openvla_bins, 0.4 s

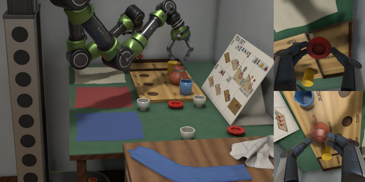R 197 -157 2111, -2 93 36, -100 -5 8, 40, tips 0 -29 145, 12 28 146, -12 28 147. L 1 -189 2344, -2 93 36, 22 -35 91, 58, tips 0 38 145, 12 -38 146, -12 -37 146. Base. Camera 763, 2 -93 -36

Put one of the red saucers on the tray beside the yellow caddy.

121 151 79 128 138 132 110 128 123 128 128 132 128 128 133 128 138 142 105 127 134 129 88 128 128 128 128 128 128 128 128 128 128 128 128
